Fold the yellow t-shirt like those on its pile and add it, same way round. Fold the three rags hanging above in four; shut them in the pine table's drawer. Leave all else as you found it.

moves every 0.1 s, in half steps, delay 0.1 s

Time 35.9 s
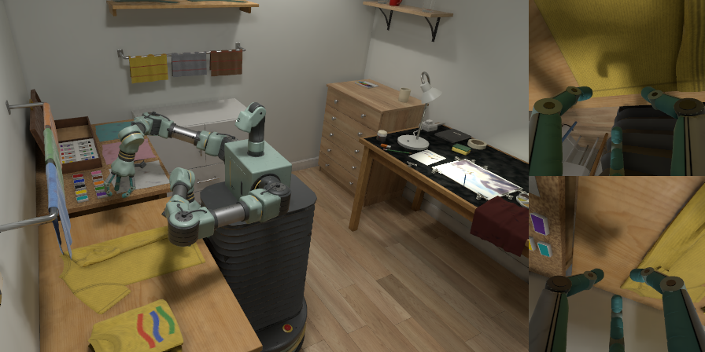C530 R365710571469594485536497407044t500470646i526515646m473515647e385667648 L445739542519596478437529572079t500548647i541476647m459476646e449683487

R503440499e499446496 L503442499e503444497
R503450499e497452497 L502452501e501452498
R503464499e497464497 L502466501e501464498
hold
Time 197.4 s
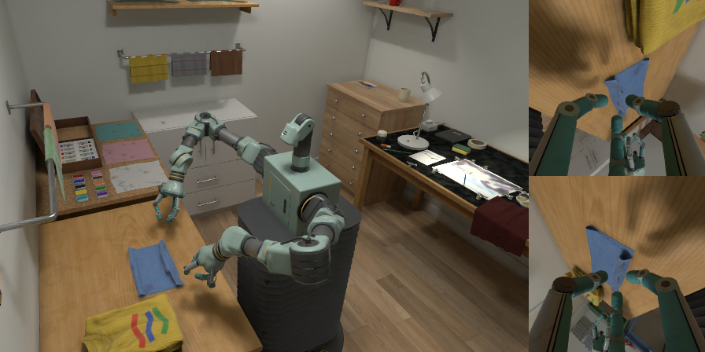C530 R415730554482575436593533513031t500477646i520512647m480512646e442673659 L453729484438575525433467433030t500523647i520488647m480488647e537660424

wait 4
L503498499
R501498498 L501498498
hold
hold
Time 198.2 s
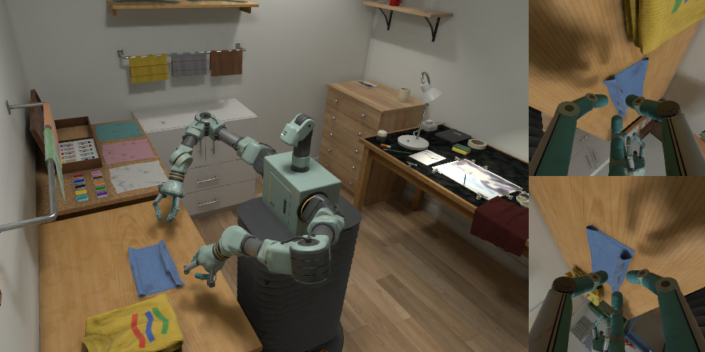C530 R415729554482575436593533513031t500477646i520512647m480512646e442673659 L453729484438575525433467433030t500523647i520488647m480488647e537660424

hold
hold
R501494503499498504500t500491500i508504500m492504500 L492498504499500497500t500508500i507496500m493496500
R499492504500496506500t500488500i510506500m489506500 L482498509497500495500t500517500i514492500m486492500
R498488506499494510500i509505500 L465498516494502492500t500523500i521488500m480488500
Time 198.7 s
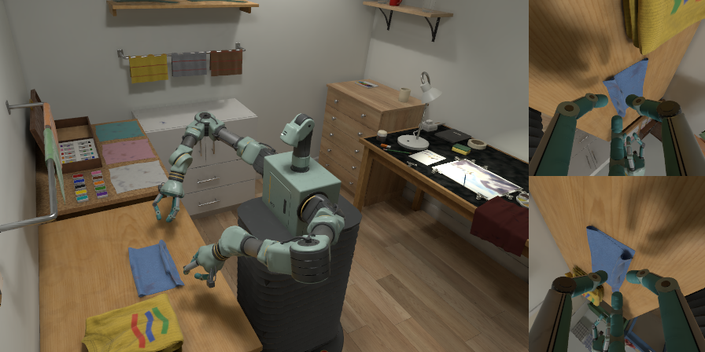C530 R415729553482575436593534514039t500472646i524514647m476514646e443673659 L453729484439575525433467434038t500528647i523487647m477487647e536659425

R496486507499492515500 L453498520494502487500t500525500i523487500m477487500
R496482507499490516500 L444500524492504485500t500526500i524486500m476486500e420460552
R493480508500490519500 L441500525490504484500t500524500i524486499m476486499
R493480508500490519500 L439500524489504484500
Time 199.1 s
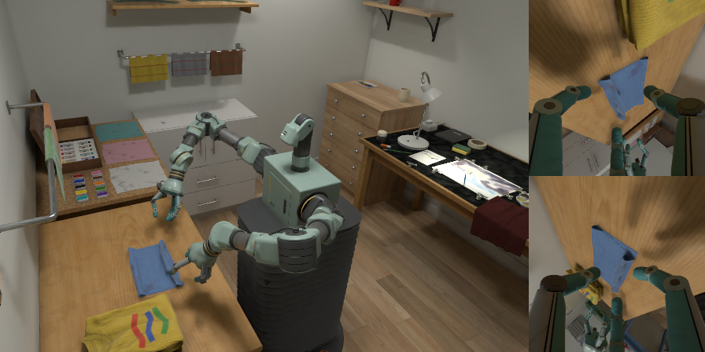C530 R414727554480573435590541517055t500465646i530518647m469518646e444673661 L445730487445580523430470436102t500560647i551471648m449471648e525653432

R493480508500490519500 L439500524489504484500t500510499
R491480508498488518500 L439500524489502484500
R492478506498488520500 L441502525489504484500t500503500
R489478507498488520500 L441502527489504482500t500500501
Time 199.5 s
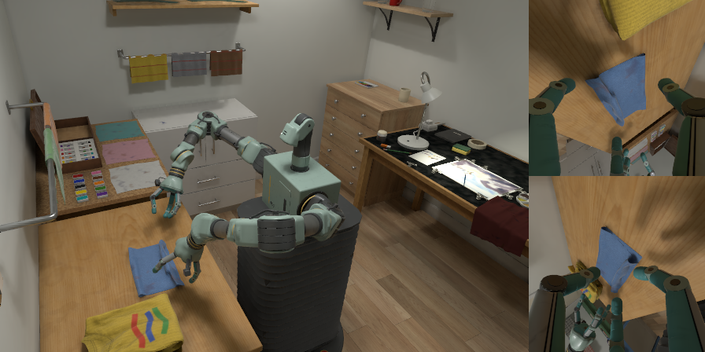C530 R412725556476571433584549523055t500465646i531518647m469518646e445673663 L435730491453586518426472439130t500573646i563464647m437464646e512650441

R489476507499488523500 L441502527489504482500t500499500
R489474507499486523500 L441504527488504479500
R488474504500484525500 L443504527486504479500
R485472506499484527500 L443506527485504476500
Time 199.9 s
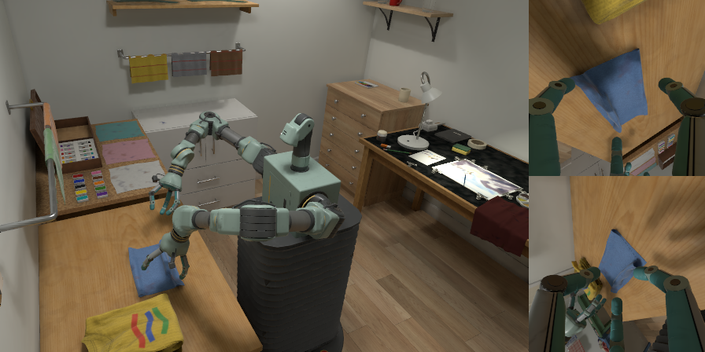C530 R410721557473567431576559528055t500465646i531518647m469518646e447674665 L426731495463592514422477442130t500573647i563463647m437464646e501650452

R484470505498482531500 L444508530485506474500
R479464506499480535500 L448512531485506476500
R477462505498478537500 L454514531486506479500
R475460505498478539500e510500509 L460518531486506485500
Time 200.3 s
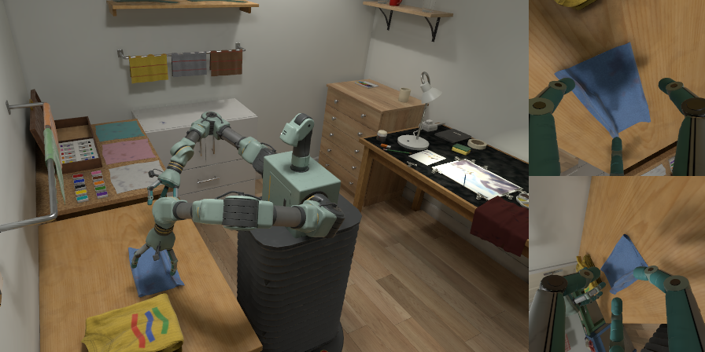C530 R407717558469562428561571534055t500465646i531518647m469518646e449675667 L417733499476597507417483446130t500573646i563463647m437464646e489654465

R472458501497476541500 L465520529489506490500
R470456501499476542500 L468524525490506492500
R466456499498476544500 L471526524491506495500
R465456497499476542500 L474530521491506495500
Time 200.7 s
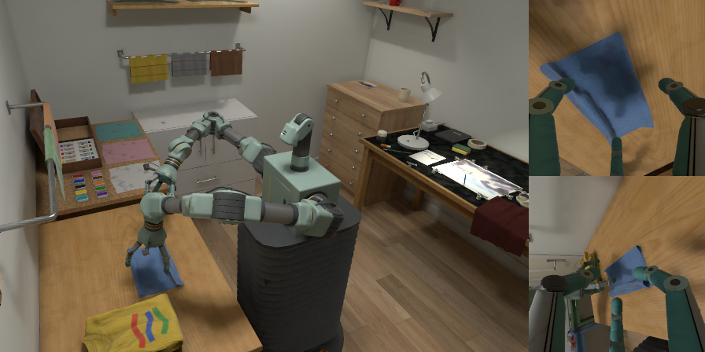C530 R402710558466554423540583540055t500465646i531518647m469518646e450675668 L411737504483599501415486450130t500573646i563463647m437464646e482659475

R463458496497476541500 L477530520491506495500
R466460495497476541500 L482528515491506495500
R471462493497476541500 L487526513491504495500
R472464491496476543500 L492524510492504497500
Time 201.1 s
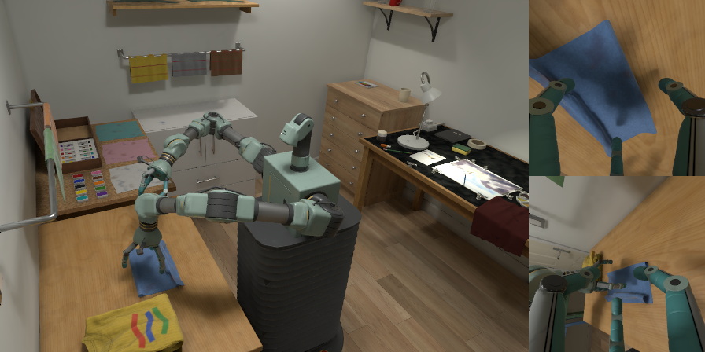C530 R396704558465545418515589543055t500465646i531518647m469518646e450676668 L407742507486599497412486454130t500573646i563463647m437464646e478664483

R475464487498476544500 L497524508494502498500
R473464485498476544500 L500522506496502499500
R475464486499476542500 L503522503e490532505
R475466486497476541500 L503520503
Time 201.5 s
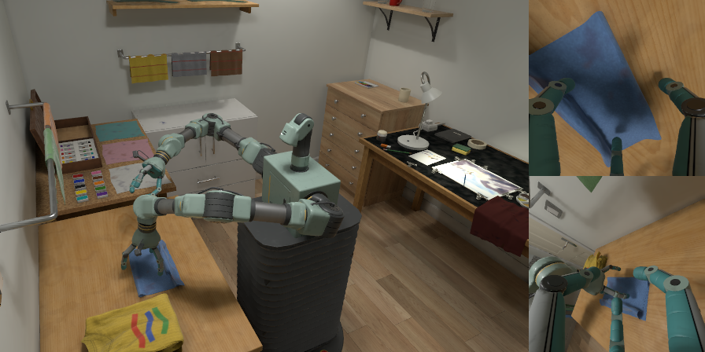C530 R391698556467536413488590542055t500465646i531518647m469518646e448678667 L406746508487599494412486455130t500573646i563463647m437464646e476667486

R477470486497476541500 L505516504
R483476488498480537500 L506510502
R488480492498484531500 L508506503
L511502504
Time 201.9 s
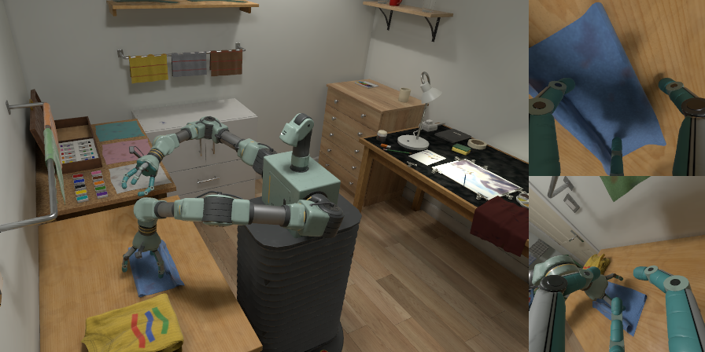C530 R387694554471529409465586538055t500465646i531518647m469518646e446681664 L406749508488599494412486455130t500573646i563463647m437464646e476669485

L517500506
L522500509501500498500
R503496499 L530498512
L533500515504500495500
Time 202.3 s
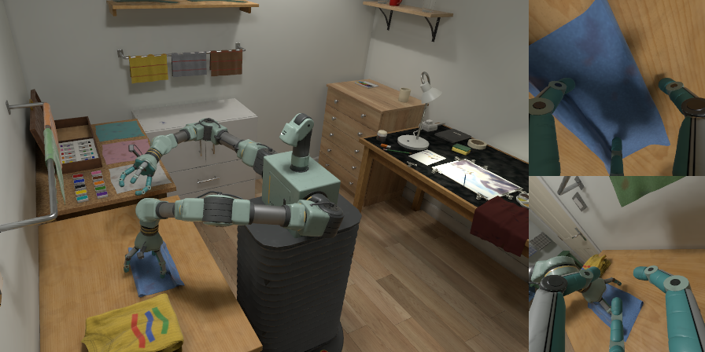C530 R386693553472527408459584536055t500465646i531518647m469518646e445682664 L408750510488599494412487455130t500573646i563463647m437464646e476668484

L537500516504500493500
L537500516506500489500
L537500516506500487500
L534500513506500487500
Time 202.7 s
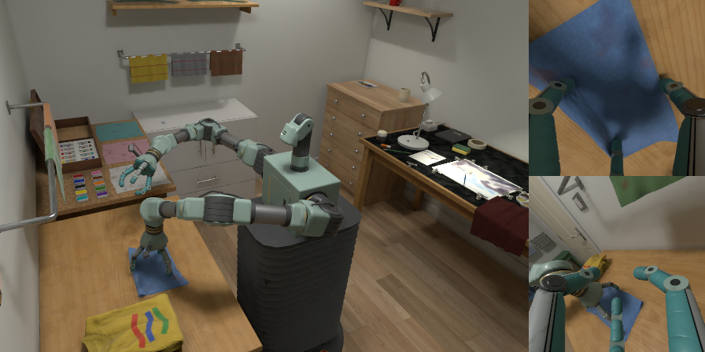C530 R386693553472527408459584536055t500465646i531518647m469518646e445682664 L414750512492600496411491455130t500573646i563463647m437464646e477667483

L528502511506500489500
hold
L511500504504500495500
hold
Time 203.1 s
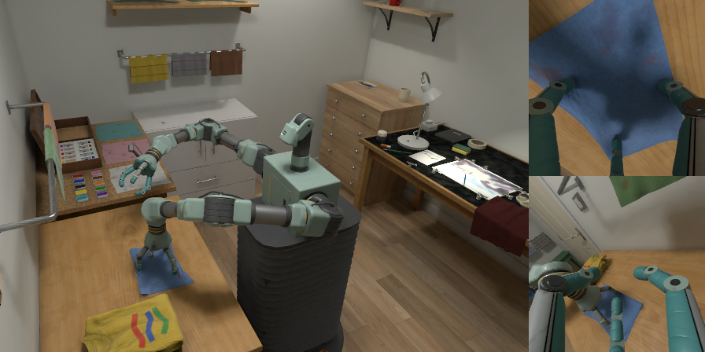C530 R386693553472527408459584536055t500465646i531518647m469518646e445682664 L417751514497600499411497455130t500573646i563463647m437464646e477667482

hold
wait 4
R505496497 L505498497
hold
hold
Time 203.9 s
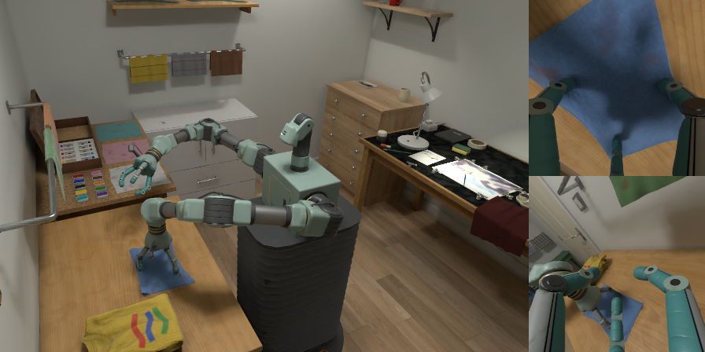C530 R386693553472527408459584536055t500465646i531518647m469518646e445682664 L418751514499600500411499455130t500573646i563463647m437464646e477668482

R505496497
L503496499
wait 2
L503498499
L499498497501500498500
L495498496
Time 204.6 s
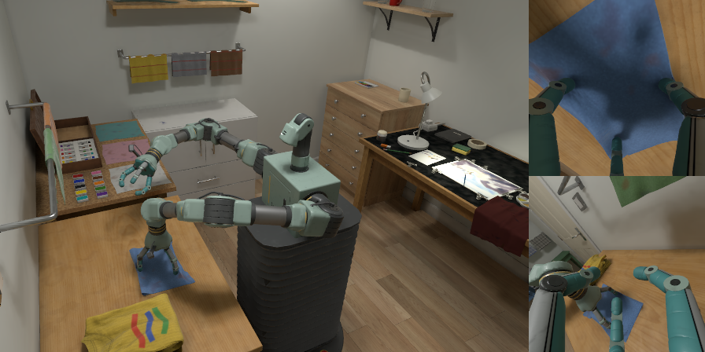C530 R387693553472527408459584536055t500465646i531518647m469518646e445682664 L418751514499600500411499455130t500573646i563463647m437464646e477668482

L490498492501500496500
L484498491
L483498488
L481498487
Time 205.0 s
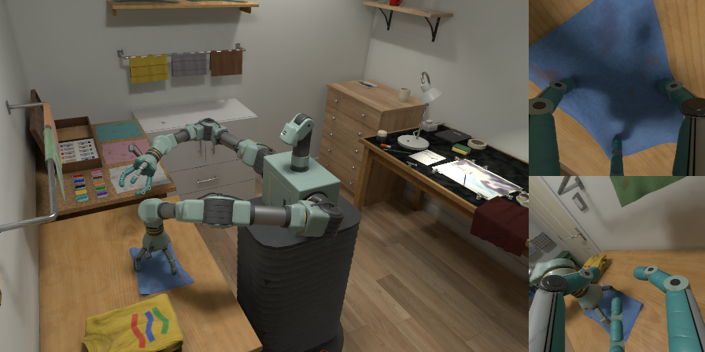C530 R387693553472527408459584536055t500465646i531518647m469518646e445682664 L416751513500600500411500455130t500573646i563463647m437464646e476670484

L481498487
L481498487
L482498490
L488498492
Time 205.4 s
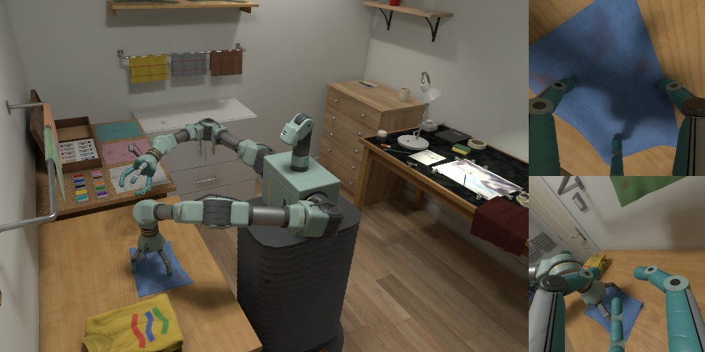C530 R387693553472527408459584536055t500465646i531518647m469518646e445682664 L412751511501600500411501455130t500573646i563463647m437464646e475672486

L491496495
hold
hold
hold
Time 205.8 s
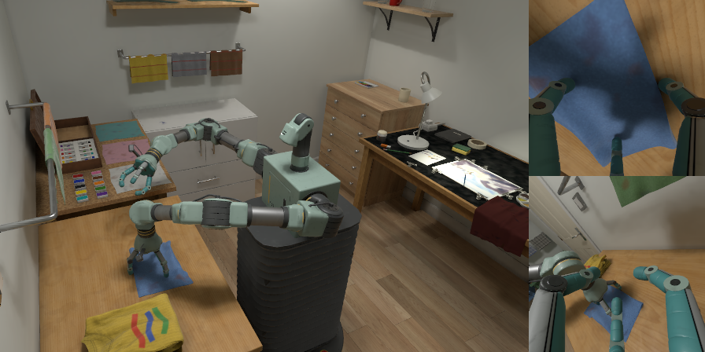C530 R386693553472527408459584536055t500465646i531518647m469518646e445682664 L410751510501600500411501455130t500573646i563463647m437464646e475673487

hold
L504490499
L506484500499500502500
L514478502
L521478507
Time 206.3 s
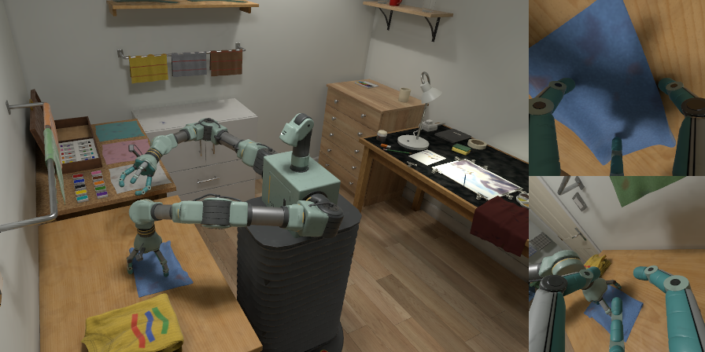C530 R386693553472527408459584536055t500465646i531518647m469518646e445682664 L410749510500600500411500455130t500573646i563463647m437464646e475672486

L528484511
L531494514
L530506512
L524514510
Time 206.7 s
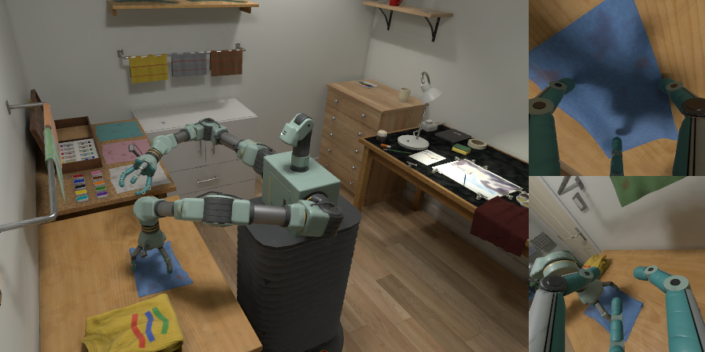C530 R387693553472527408459584536055t500465646i531518647m469518646e445682664 L414748512500600500411500455130t500573646i563463647m437464646e476668484

L517516506
L509516503
hold
hold
